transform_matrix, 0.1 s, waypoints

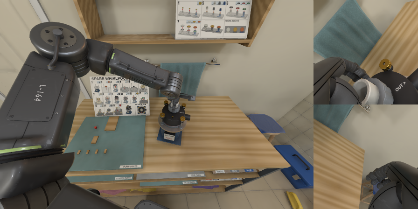R 419 -385 382, 0 0 -100, 100 0 0, 81, tips 13 -10 103, 18 89 104, 3 90 105, -11 90 102, -24 88 86. L 538 60 254, 1 0 -100, -100 -1 -1, 54, tips 13 -6 104, 20 -73 105, 5 -73 105, -8 -34 55, -18 -33 50. Base. Head 18 42. Camera 133 24 617, 71 23 -67, 31 -95 0
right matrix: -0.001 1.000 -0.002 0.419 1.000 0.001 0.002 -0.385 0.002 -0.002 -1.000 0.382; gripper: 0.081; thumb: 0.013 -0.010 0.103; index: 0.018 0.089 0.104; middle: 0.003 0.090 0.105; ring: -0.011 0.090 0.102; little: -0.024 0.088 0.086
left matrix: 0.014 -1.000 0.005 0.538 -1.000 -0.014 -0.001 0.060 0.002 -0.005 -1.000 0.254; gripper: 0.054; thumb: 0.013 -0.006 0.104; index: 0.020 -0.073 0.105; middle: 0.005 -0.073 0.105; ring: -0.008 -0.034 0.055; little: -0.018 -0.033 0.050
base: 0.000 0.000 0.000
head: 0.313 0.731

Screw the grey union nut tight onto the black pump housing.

right matrix: -0.001 1.000 -0.001 0.419 1.000 0.001 0.001 -0.385 0.001 -0.001 -1.000 0.383
left matrix: 0.007 -1.000 0.003 0.538 -1.000 -0.007 -0.003 0.060 0.003 -0.003 -1.000 0.254; gripper: 0.036; thumb: 0.016 -0.046 0.094; index: 0.018 -0.054 0.103; middle: 0.005 -0.054 0.101; ring: -0.008 -0.034 0.052; little: -0.017 -0.033 0.048
base: 0.000 0.000 0.001
head: 0.308 0.734
